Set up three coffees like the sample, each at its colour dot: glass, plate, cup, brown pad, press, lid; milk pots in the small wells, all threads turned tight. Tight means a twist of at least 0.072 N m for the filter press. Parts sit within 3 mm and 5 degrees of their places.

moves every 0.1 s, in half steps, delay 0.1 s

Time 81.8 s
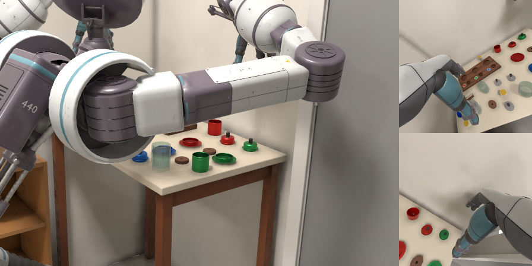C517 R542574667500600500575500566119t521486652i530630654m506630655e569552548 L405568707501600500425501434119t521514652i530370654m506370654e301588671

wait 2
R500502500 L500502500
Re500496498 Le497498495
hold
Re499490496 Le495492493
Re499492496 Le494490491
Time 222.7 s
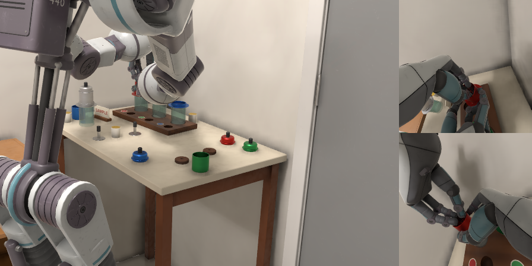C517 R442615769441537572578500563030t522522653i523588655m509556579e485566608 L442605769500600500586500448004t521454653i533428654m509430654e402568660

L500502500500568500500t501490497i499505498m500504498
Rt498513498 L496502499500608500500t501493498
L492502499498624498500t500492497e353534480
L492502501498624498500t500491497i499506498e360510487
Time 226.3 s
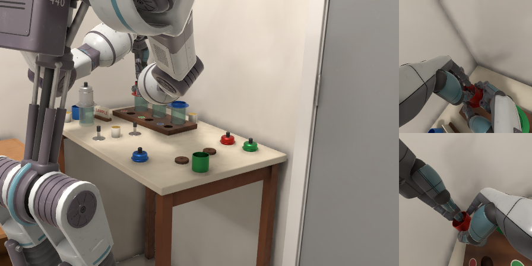C517 R442615769441537572578500563030t521522653i523588655m509556579e485566608 L442603769502600499528499404014t522459654i534425655m509425654e384582651

L504504501501384506500
L504506501499384506500e621424536
Rt500513499i502485497 L504504501499412506500
L500502500499454506500e538454523
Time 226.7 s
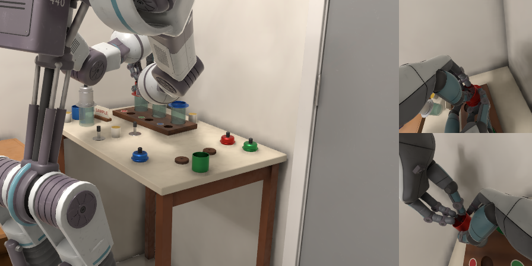C517 R442615769441537572578500563030t521522653i523588655m509556579e485566608 L443604769502600500588498452014t522459654i534425655m509425654e408573655

hold
hold
L500500500500500500500
hold
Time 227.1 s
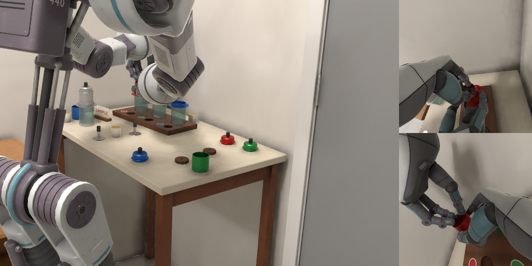C517 R442615769441537572578500563031t521521653i523588655m509556579e485567608 L442604769500600500592500462014t522459654i534425655m509425654e413567658

hold
L500500502e493496503
Le484492509
Le477490512
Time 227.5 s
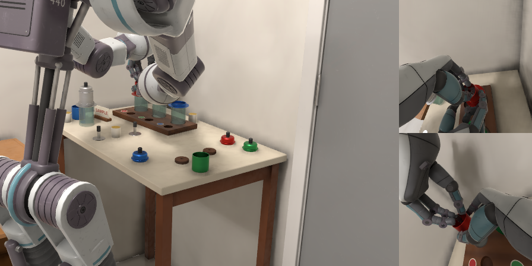C517 R442615769441537572578500563031t521521653i523588655m509556579e485567608 L443603769500600500592500462014t522459654i534425655m509425654e413567658

L498504502t500496500i500504500m500502500e478492510
L498508500t500494500i500506500m500505500e487496506
L500512500t500494500i500506500
L500512500t500494500i499507500m500505500
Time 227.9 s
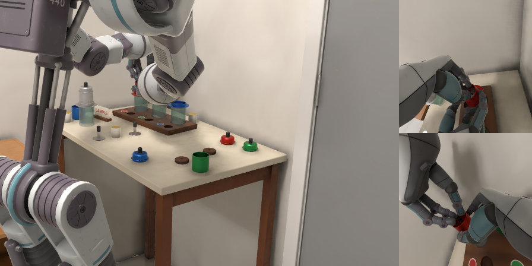C517 R442615769441537572578500563031t521521653i523588655m509556579e485566608 L442604769500600500592500462007t522456654i534429655m509428655e409566660

L500508500t500498499i499502499m500501500
L500506500t500493498i499504498m500502499
Lt501488496i498506497m500504498
L502504500t501485495i498508497m500506497
